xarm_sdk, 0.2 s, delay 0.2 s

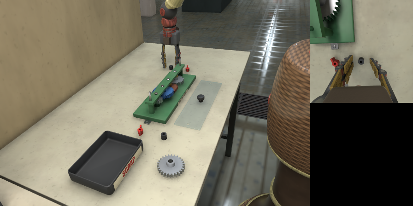R 738 -179 25, 0 0 -100, 98 19 0, 57. Base. Camera 83 808 571, 52 -65 -55, -81 -58 -8
arm.set_servo_cartesian([737.9, -178.7, 24.9, 179.8, 0.0, 100.9])
arm.set_gripper_position(370)
base.move(0.0, 0.0, 0.0)

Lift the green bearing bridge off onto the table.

arm.set_servo_cartesian([737.8, -178.1, 33.8, 179.7, 0.1, 100.9])
arm.set_gripper_position(409)
base.move(0.2, 0.0, 0.0)
